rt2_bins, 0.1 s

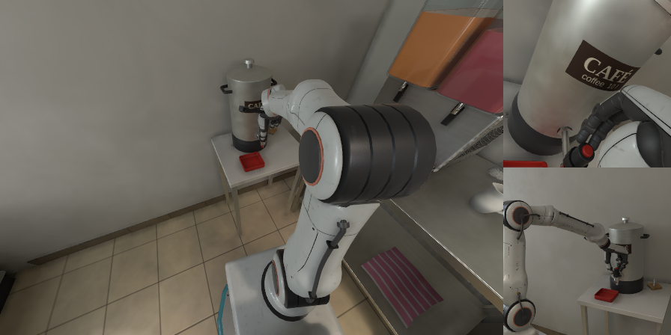R 657 -112 190, 11 3 -99, 92 -38 9, 34, tips 22 39 176, 34 94 178, 9 94 178, -14 57 94, -30 56 85. Base. Camera 17 134 692, 64 -19 -74, -28 -96 0

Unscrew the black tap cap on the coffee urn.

0 128 128 127 129 131 109 191 128 128 128 128 128 128 128 128 128 128 128 128 128 128 128 128 128 128
